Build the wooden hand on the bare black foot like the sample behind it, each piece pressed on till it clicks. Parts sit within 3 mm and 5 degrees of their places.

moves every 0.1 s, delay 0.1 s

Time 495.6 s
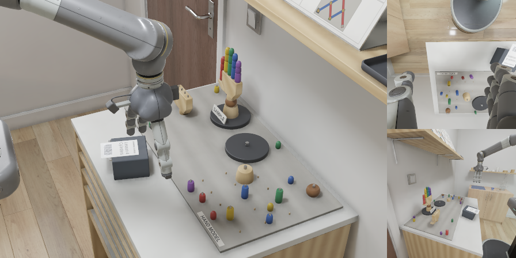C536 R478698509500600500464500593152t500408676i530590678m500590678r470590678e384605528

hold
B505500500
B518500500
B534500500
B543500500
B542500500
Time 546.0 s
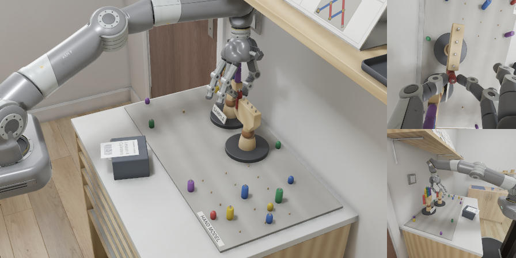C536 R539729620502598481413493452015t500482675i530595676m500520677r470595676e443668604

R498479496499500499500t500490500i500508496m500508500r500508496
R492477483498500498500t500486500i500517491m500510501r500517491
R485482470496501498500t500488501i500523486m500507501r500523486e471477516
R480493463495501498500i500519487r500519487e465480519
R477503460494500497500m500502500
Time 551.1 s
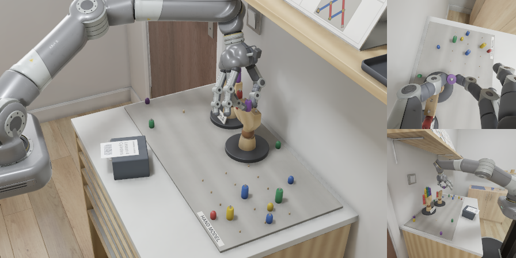C536 R543720592521586454415493447013t500480675i530594676m500516677r470594676e431664613

R510513507
R503506502
hold
R500500500
hold
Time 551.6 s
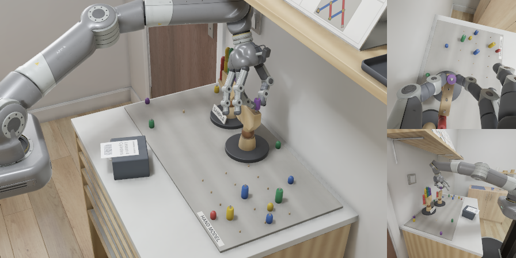C536 R549723597523586455416494446013t500480675i530594676m500516677r470594676e436669611

R500501500
hold
R499504499
R499508499
R500508500499500500500
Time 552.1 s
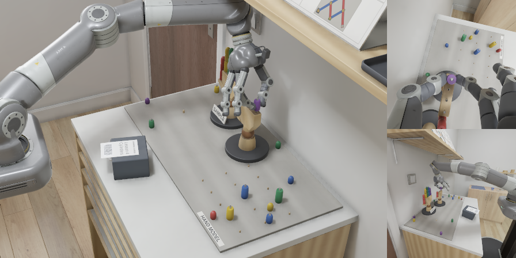C536 R549725597523587455416494446013t500480675i530594676m500516677r470594676e436669611

hold
hold
hold
R500503500
R500507500
R500510500
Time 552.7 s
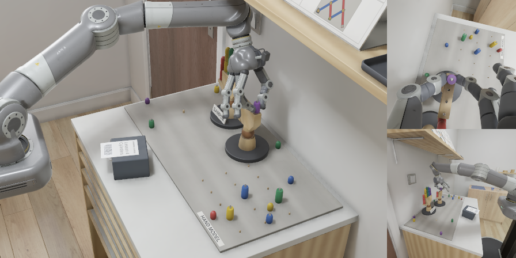C536 R549727597523586455416494446013t500480675i530594676m500516677r470594676e436670612

R500512501
R500512501
hold
hold
R500505501t500513495m500478491
R500500500500500501500t500499500m500499500
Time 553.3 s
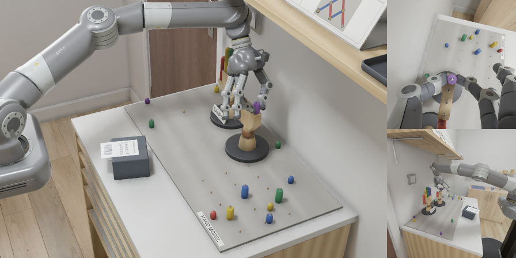C536 R549727596524586454416494446013t500480674i530594676m500517677r470594676e436670612

R500500500t500499500m500501500
R500498500t500498500m500502500
R500492499t500497500m500503500
R500484498t500491500i500509496m500509500r500509496
R500480495t500489501i500519490m500511500r500519490
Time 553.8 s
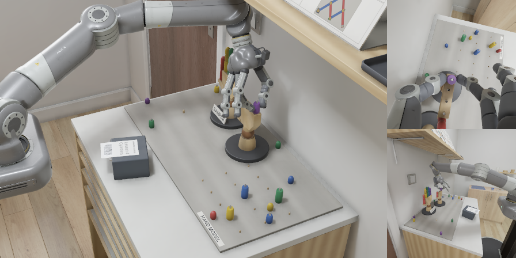C536 R549725596523586454416493446020t500477675i530594676m500520678r470594676e436670611

R500482491500501500500t500492501i500518490m500509500r500518490
R500486481i500516490r500516490
R499493470i500513491r500513491
R495508460i500511492r500511492
R492523455i500507494r500507494e489498508
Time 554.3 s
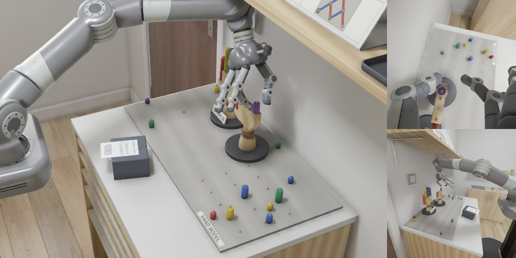C536 R548719583523586454416494446039t500468676i530621660m500531678r470621660e434663610

R489534455500500500500
R487538457
R486540458500500500500i500504496r500504496
R488542461
R490544464
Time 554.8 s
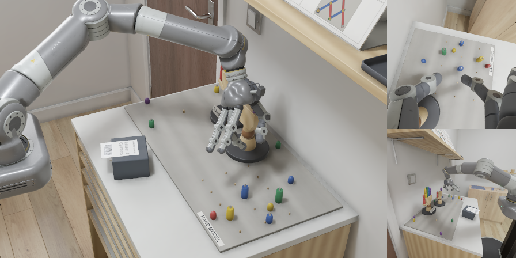C536 R542737562523586455416494446039t500468676i530621660m500531678r470621660e431664613

R491542469
R493534478500500500500
R496525487
R499513494
hold
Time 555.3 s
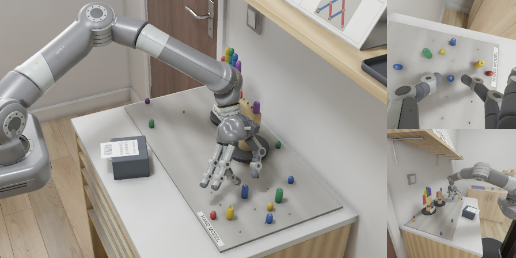C536 R539756549522586455416494446039t500468676i530622660m500531678r470622660e434669613

hold
hold
R500513500t500504500i500503497m500497500r500503497
R500525500m500496500
R500526500t500504500
R499520501t500504500m500496500
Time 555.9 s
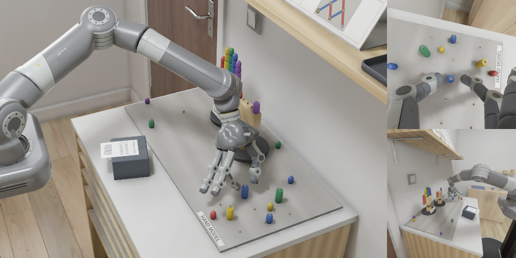C536 R539762549522586455416494446035t500470676i530621660m500529678r470621660e435672613

R499513501t500504500m500496500
R500506500t500504500m500496500
R500502500t500504500m500496500
Rt500504500m500496500
Rt500504500m500496500
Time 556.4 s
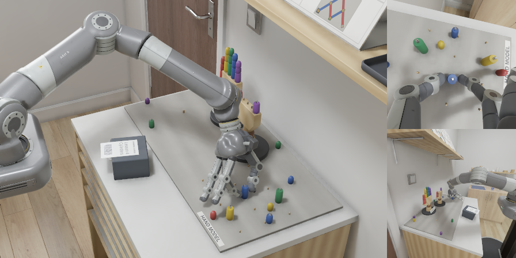C536 R538768549522586455416494446023t500476675i530621660m500523678r470621660e436675614

Rt500504500m500496500
Rt500504500m500496500
Rt500499500m500499500
R500498500t500510496i500502499m500484494r500501499
R500487501t500520491i500498502m500469485r500498502
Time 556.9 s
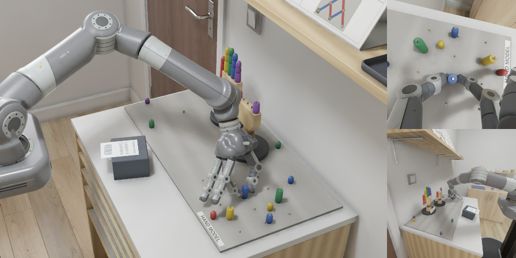C536 R538768549522586455416494446018t500478676i530621660m500520678r470621660e436675614

R501474504t500528486i500494505m500460477r500494505
R503462513t500527487i500492506r500493506
R505456523t500527487i500492506m500461478r500492506
R506453529i500493505r500493505
R507454531i500492505r500495504
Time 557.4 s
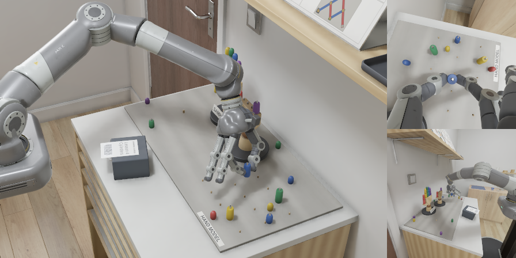C536 R540747558523586455416494446013t500481675i530612667m500517677r470611668e431667614

R508454531i500492505r500496503
R509455532i500493504
R509456533i500493504
R509457535
R507461538i500495503
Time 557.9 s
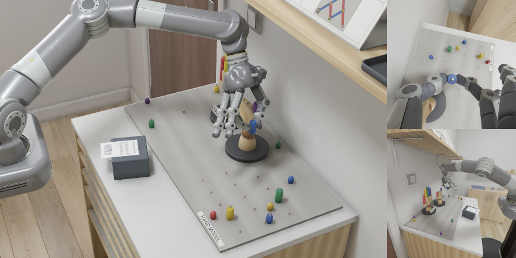C536 R545722577523586455416494446013t500481675i530602673m500517677r470608671e431661612

R504466540
R502477539
R500490536
R500503529
R500511522
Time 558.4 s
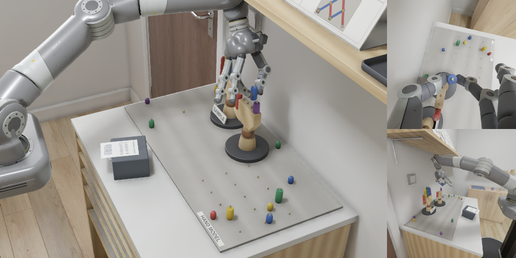C536 R546712596523586454416494446013t500481675i530599675m500517677r470608671e433662610

R500516517
R501518513
R501518509
R500517505
R500510502
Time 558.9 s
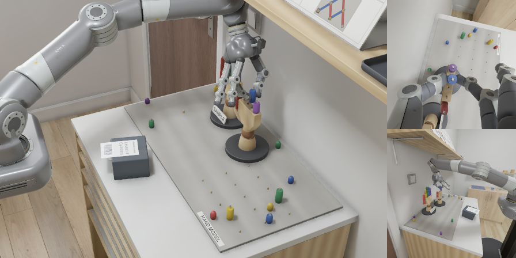C536 R546721603522586454416493446013t500481675i530599675m500517677r470608671e435668612

R500504500
hold
hold
R501500498
R501501496
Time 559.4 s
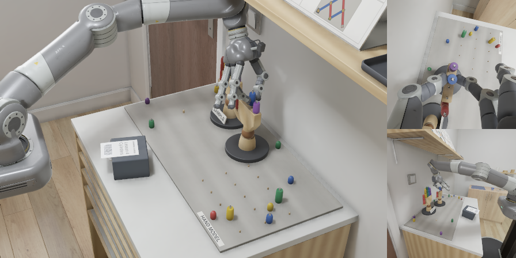C536 R546723603523586455416494446013t500481675i530599675m500517677r470608671e435669612

R501503496
R500505499
R500506500
R500505500
hold
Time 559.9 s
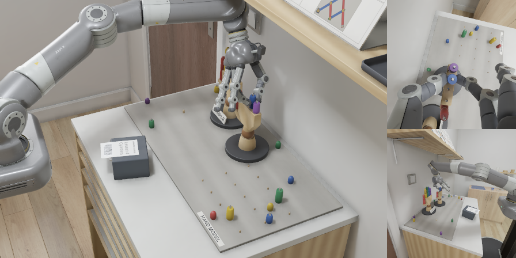C536 R546725602523586455416494446013t500481675i530599675m500517677r470608671e434669612

hold
hold
R500504500
R500507500
R500511500
R501513500
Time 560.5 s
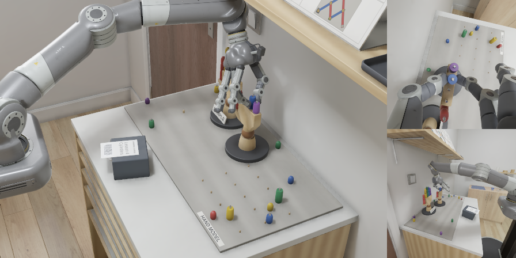C536 R546726602523586455416494446013t500481674i530599675m500517677r470608671e434670613

R500513500
hold
hold
R500506500500501501500t500520491m500469485
R500501500t500507497m500489496
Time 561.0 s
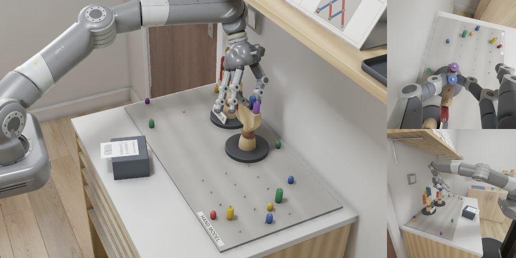C536 R546726602523586454416494446013t500481674i530599675m500517677r470608671e434670613

R501500499t500499500m500501500
R500498499t500498500m500501500
R501488498t500497500m500502500
R502478494t500496500m500503500
R507477478500502500500t500489500i500513492m500510500r500508494
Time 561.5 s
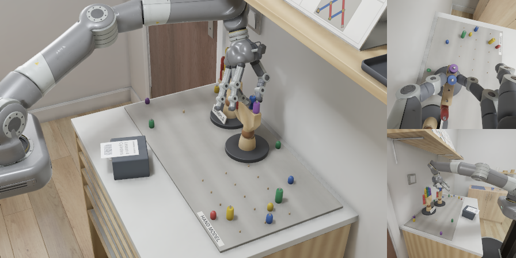C536 R547721601522586454416494447020t500477675i530599675m500521677r470608671e435668611

R513485462501505501500t500490501i500519488r500507495
R517499452502506501500i500519487m500507501r500513490
R516513450502505501500i500512491m500503501e518504485
R514523452502505501500i500506495r500506495e518510486
R512528455502506501500r500505495
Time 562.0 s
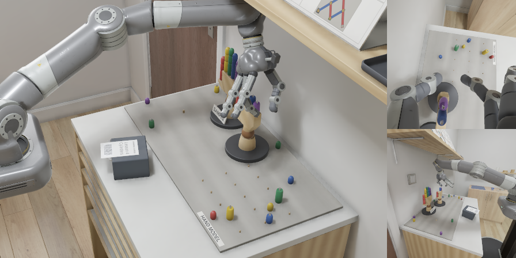C536 R554721580517587455411493454038t500468675i530617664m500530678r470619662e443667604

R511530455502508501500i500505496r500505496
R509532456502510501500i500505496r500505496
R510535458502511501500i500504496r500508493
R511537461502510500500i500503497r500505496
R511537465502508500500i500503497r500502498
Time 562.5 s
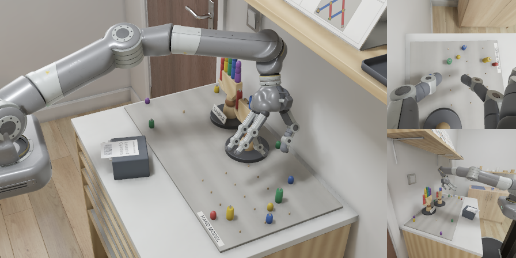C536 R560741553506590456404493472039t500468675i530621660m500530678r470625657e457677590

R510535471502506500500i500505496
R507530480
R504522490500501499500i500503497
R501511497500501499500
R500504499
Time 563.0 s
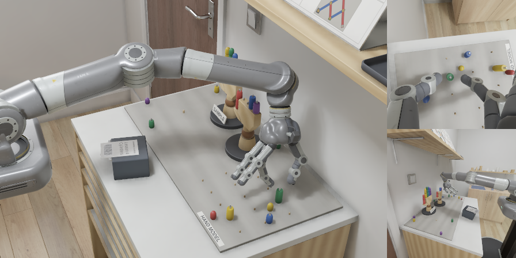C536 R563755544503590457403493478039t500468675i530625657m500530678r470624657e463685583

hold
hold
R500512501t500503500m500495500
R500525501t500504500
R500528500m500495500
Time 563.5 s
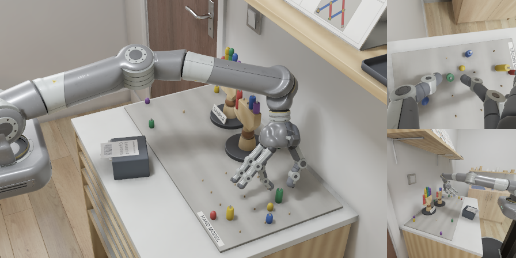C536 R563759544503590457403493478036t500469675i530625657m500528678r470625657e463686583

R500521500t500504501m500495500
R500512500t500504501m500495500
R500506500t500504500m500495500
Rt500506500m500495500
Rt500506500m500495500
